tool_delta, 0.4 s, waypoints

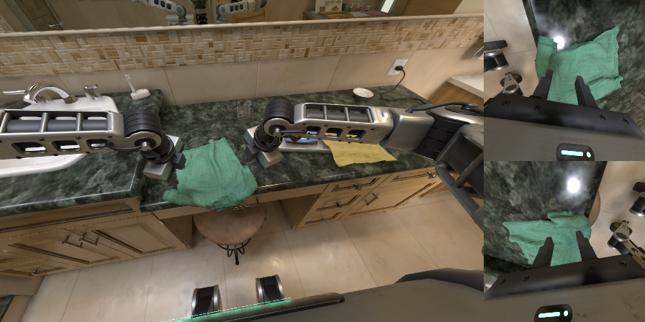R 35 411 333, -20 96 19, 49 27 -83, 44. L -194 410 295, -3 97 22, 20 -21 96, 44. Base. Head -8 50. Camera 519, 0 77 64, 100 0 0

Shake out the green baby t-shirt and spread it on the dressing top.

R524481495505508468500 L519522499492504529500 B500500500 E500501
